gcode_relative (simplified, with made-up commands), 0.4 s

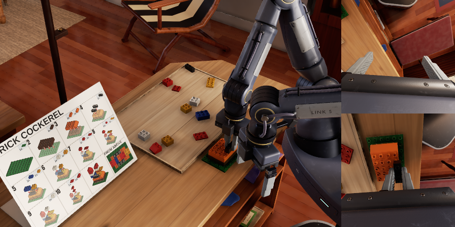R 331 -245 77, 0 0 -100, -50 87 0, 15. L 444 41 268, 0 0 -100, 0 100 0, 110. Base. Camera 929 653 1084, -30 -71 -64, -92 38 1

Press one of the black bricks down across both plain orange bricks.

T1 G91 G1 X-0.6 Y-1.7 Z-1.3 A0.0 B0.0 C0.0 S0.0
